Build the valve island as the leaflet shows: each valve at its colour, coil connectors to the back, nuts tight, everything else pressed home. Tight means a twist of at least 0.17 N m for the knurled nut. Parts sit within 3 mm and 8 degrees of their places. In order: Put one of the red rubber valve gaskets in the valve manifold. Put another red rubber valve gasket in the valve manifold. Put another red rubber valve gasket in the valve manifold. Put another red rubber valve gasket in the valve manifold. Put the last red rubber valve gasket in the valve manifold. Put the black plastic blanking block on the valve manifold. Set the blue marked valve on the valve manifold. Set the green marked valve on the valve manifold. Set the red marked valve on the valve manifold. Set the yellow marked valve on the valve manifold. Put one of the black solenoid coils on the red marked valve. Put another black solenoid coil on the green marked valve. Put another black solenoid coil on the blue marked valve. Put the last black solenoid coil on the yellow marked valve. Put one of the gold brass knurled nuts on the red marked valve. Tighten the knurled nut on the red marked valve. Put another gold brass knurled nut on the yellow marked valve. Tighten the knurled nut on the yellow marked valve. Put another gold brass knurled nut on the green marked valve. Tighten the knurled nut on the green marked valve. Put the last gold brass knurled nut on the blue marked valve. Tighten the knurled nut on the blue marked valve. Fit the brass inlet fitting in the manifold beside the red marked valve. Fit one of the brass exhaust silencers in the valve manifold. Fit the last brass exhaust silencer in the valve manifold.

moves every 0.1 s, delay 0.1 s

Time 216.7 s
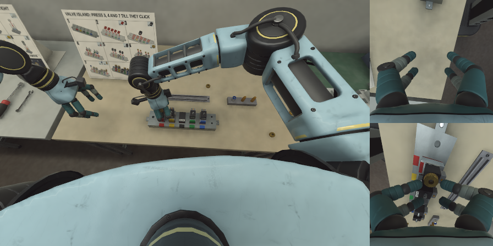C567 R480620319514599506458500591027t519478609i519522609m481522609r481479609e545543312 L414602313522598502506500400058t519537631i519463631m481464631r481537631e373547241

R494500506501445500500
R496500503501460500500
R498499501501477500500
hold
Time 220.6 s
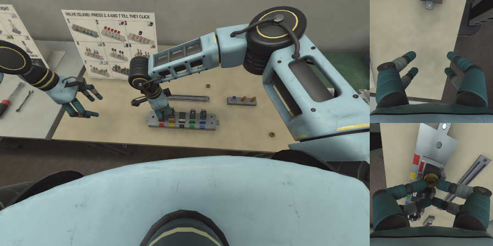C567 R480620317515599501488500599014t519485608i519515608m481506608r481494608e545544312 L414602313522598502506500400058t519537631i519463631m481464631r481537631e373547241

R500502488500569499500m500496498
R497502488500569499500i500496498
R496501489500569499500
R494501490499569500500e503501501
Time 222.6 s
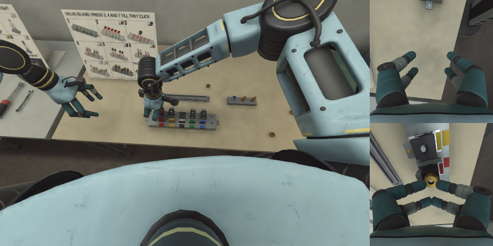C567 R470620318486599506467501406014t519485608i519515608m481506609r481494608e547534311 L414602313522598501506500400058t519537631i519463631m481464631r481537631e373547241

R505501505500537500500
R504501502500522501500
R503501501
hold
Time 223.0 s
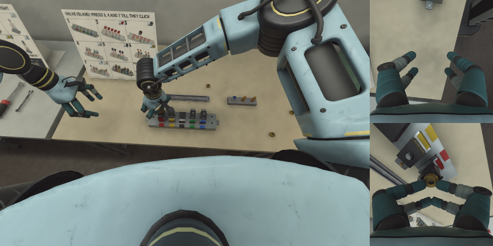C567 R471620320489599510433500426014t519485608i519515608m481506609r481494608e545530310 L414602313522598502506500400058t519537631i519463631m481464631r481537631e373547241

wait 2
Rt500502500i500497499m500497498r500502498
Rt500501500i500499499m500499499r500501499
R501500499t500499500i500501500m500501500r500499500
R501499499501499500500t500496500i500503500m500503500r500497500
R500499498501492500500t500494500i500505500m500505500r500495500
R499499497501481500500t500492501i500509501m500514500r500486500
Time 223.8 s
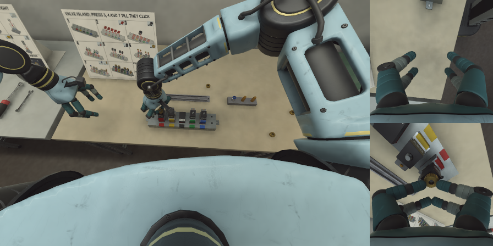C567 R471620320489599511432500427017t519483608i519516608m481508609r481492609e545530310 L414602313522598501506500400058t519537631i519463631m481464631r481537631e373547241

R497499494500462500500t500497501i500507501
R496499491500445500500i500502501
R497500488500432500500
R500500487500425500500
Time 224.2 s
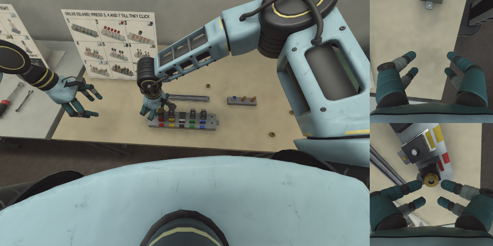C567 R470620318486599507459501409029t519478608i519523609m481520609r481480609e546532311 L414602313522598502506500400058t519537631i519463631m481464631r481537631e373547241

R503500486500421500500
R505500486500419501500
R508500487500419501500
R511500489500419501500
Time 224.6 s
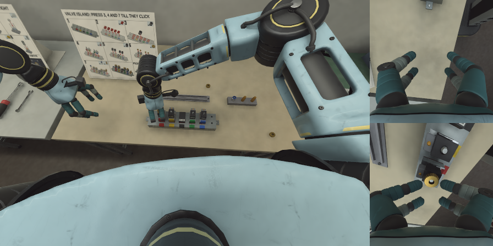C567 R470620314486599495539500408027t519479609i519522609m481522609r481479609e549539312 L414602313522598502506500400058t519537631i519463631m481464631r481537631e373547241

R513499491500419500500
R514499494500419500500
R515499496500419500500
R515500499500419500500e492505499
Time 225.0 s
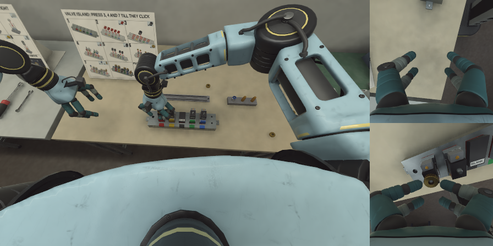C567 R473620311495599486596500471027t519479609i519522609m481522609r481479609e549543313 L414602313522598502506500400058t519537631i519463631m481464631r481537631e373547241

R514500503500419500500e490500498
R513500506500419500500e491498498
R511500508500419500500e490498498
R509499510500419499500e493498498
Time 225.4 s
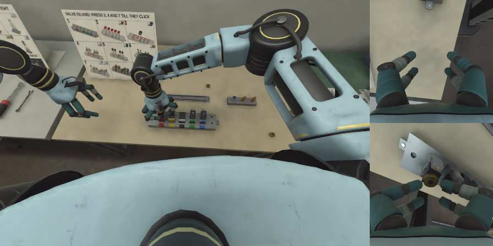C567 R478620312508599487584501555027t519479609i519522609m481522609r481479609e547544312 L414602313522598501506500400058t519537631i519463631m481464631r481537631e373547241

R507499512500420499500
R504499513501420500500
R501499513500420500500
R498500512500419500500
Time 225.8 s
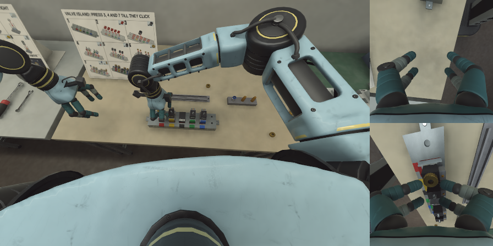C567 R480620316515599498512500599027t519479609i519522609m481522609r481479609e545544312 L414602313522598501506500400058t519537631i519463631m481464631r481537631e373547241

R495500511500421500500
R493499509501426500500
R493499506501440500500
R495499503501456500500
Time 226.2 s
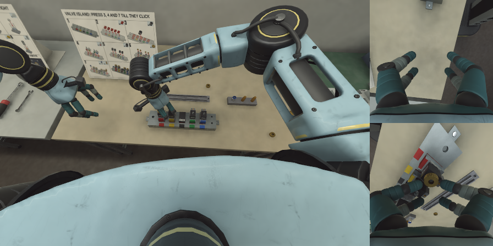C567 R479620320511599510433500574027t519479609i519522609m481522609r481479609e546543312 L414602313522598502506500400058t519537631i519463631m481464631r481537631e373547241

R497500501500475500500
R499500500500488500500
hold
R501499499
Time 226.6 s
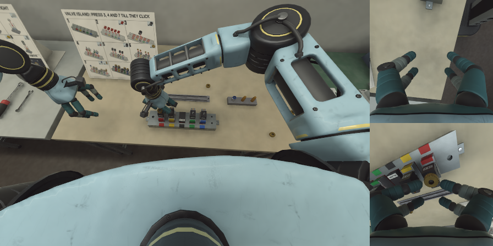C567 R477620321507599514410500543027t519479609i519522609m481522609r481479609e546543312 L414602313522598502506500400058t519537631i519463631m481464631r481537631e373547241

hold
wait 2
Rt500504500i500495500m500495500r500505500
hold
Rt500504500i500495500m500495500
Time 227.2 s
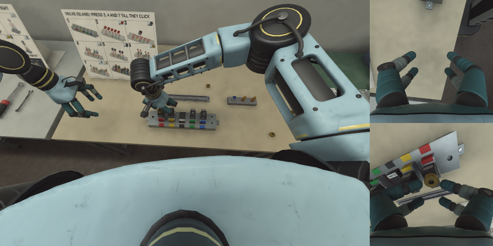C567 R477620321507599514409500542025t519479609i519521609m481521609r481479609e546543312 L414602313522598502506500400058t519537631i519463631m481464631r481537631e373547241

Rt500504500i500495500m500495500r500505500
Rt500504500i500495500m500495500r500505500
Rt500504500i500501500m500495500r500505500
Rt500499500i500501500m500495500r500505500
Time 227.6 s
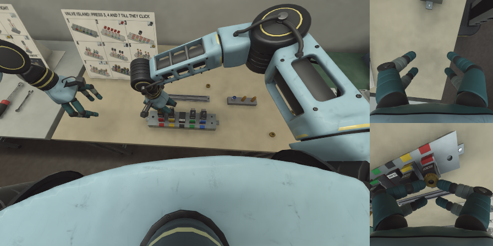C567 R477620321507599514409500542015t519484609i519516609m481515609r481485609e546543312 L414602313522598502506500400058t519537631i519463631m481464631r481537631e373547241

Rm500495500r500505500
Rm500495500r500505500
Rm500495500r500505500
Rm500495500r500505500
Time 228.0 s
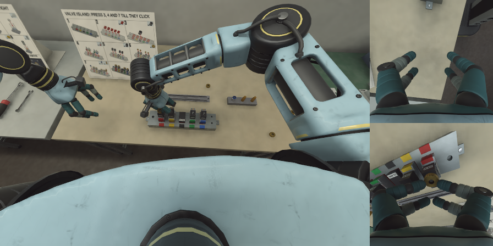C567 R477620321507599514409500542017t519484609i519517609m481509609r481491609e546543312 L414602313522598502506500400058t519537631i519463631m481464631r481537631e373547241

Rt500501500i500498499m500499499r500501499
Rt500502499i500496498m500499498r500501498
Ri500497498
Rt500502499i500497498m500498498r500502498
R501501499i500497499
R501502499
hold
Rt500503499i500496498m500497498r500503498
Ri500495498
Rm500496498r500504498
Rt500504498i500494497m500496497r500504497
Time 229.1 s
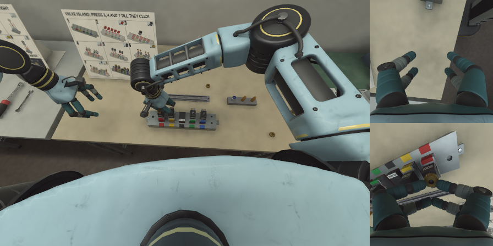C567 R477620321507599514409500542014t519485608i519515608m481506608r481494608e546543312 L414602313522598502506500400058t519537631i519463631m481464631r481537631e373547241

Rm500495497
R502502499501501500500m500496497
R503502499501507500500
R504502498500516500500r500503498
R506502497500532500500t500503499i500495498m500497498
R508502495500547500500
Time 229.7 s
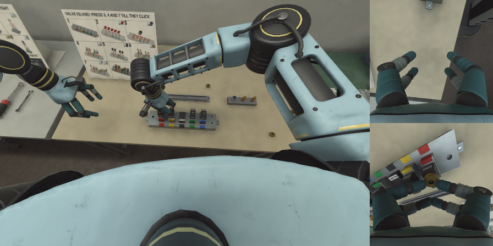C567 R478620321508599513416500554014t519485608i519515608m481506608r481494608e546543312 L414602313522598502506500400058t519537631i519463631m481464631r481537631e373547241

R509502492500559500500
R508502491500565499500
R506502489500568499500e494503499
R505502488500569499500e496501499
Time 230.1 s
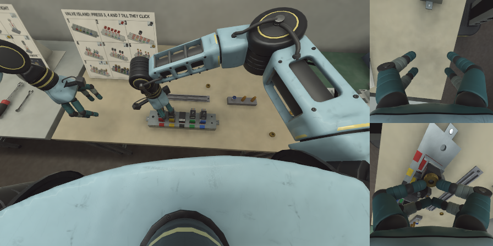C567 R480620318514599504466501594014t519485608i519515608m481506608r481494608e545544312 L414602313522598502506500400058t519537631i519463631m481464631r481537631e373547241

R502502488500569499500e499503500
R500502488500569499500e500504500 Le500499500
R498502488500570500500
R496502489500570500500
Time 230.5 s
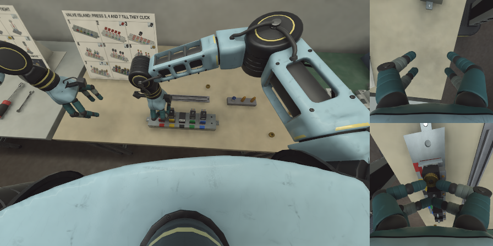C567 R479621314514599494539501592014t519485608i519515608m481506608r481494608e545545312 L414603313522598502506500400058t519537631i519463631m481464631r481537631e373547241

R494502490500570500500
R492502492499570499500
R491502493499570499500
R490502495499570500500
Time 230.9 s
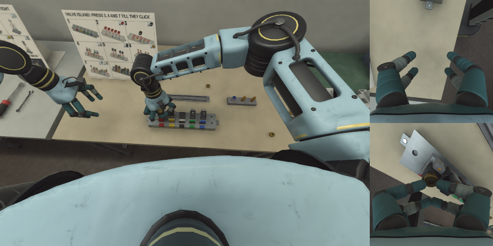C567 R477621312506599486591500541014t519485608i519515608m481506608r481494608e547545313 L414602313522598502506500400058t519537631i519463631m481464631r481537631e373547241

R490502498499570500500
R489502500499570500500e504493500
R490502502499569500500e503491500
R490502504500569500500e502492500
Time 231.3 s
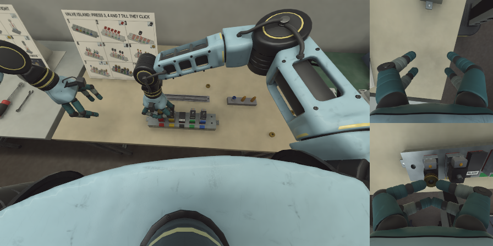C567 R473620311495599486595500468014t519485608i519515608m481506608r481494608e549543313 L414602313522598502506500400058t519537631i519463631m481464631r481537631e373547241

R491502506499570500500e503492500
R493502508500570501500e499489499
R494502510499570501500
R496502511500569501500
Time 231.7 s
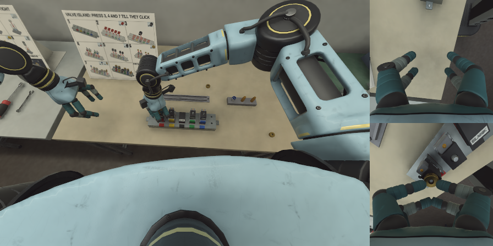C567 R470621313487599492556501417014t519485608i519515608m481506608r481494608e549541313 L414603313522598502506500400058t519537631i519463631m481464631r481537631e373547241

R499502511499569501500
R501502512500569501500
R503502511500568501500
R505502510500563500500
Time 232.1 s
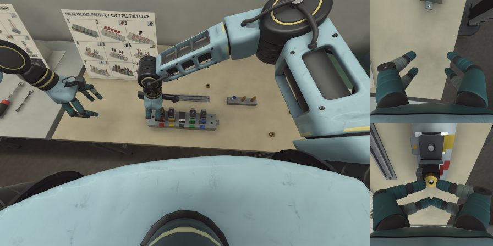C567 R469620318485599504476501403014t519485608i519515608m481506608r481494608e548535312 L414602313522598502506500400058t519537631i519463631m481464631r481537631e373547241

R505502508500551501500
R505502505500537501500
R504502503500522501500
hold
